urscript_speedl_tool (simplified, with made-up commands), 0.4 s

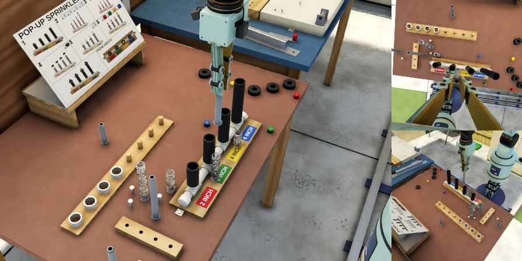R 70 769 990, -1 100 -2, 47 2 88, 18. Camera 1109, 0 69 72, 100 0 0

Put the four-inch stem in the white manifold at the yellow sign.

speedl(in_tool([0.024, 0.160, -0.009, 0.00, 0.00, 0.00]), a=5)
rq_move(233)
